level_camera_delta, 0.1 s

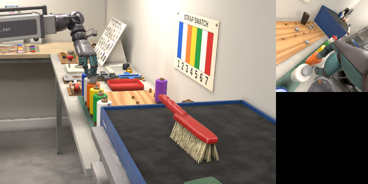R -186 412 1651, 2 100 -3, 51 -3 -86, 46, tips 15 17 122, 24 78 123, 7 78 121, -9 31 78, -18 32 70. Base. Camera 589, 1 28 96, 100 -4 0

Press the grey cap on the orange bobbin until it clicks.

R499513501503500503501t500500500i500500500m499502502r500500499l500500501 B500500500
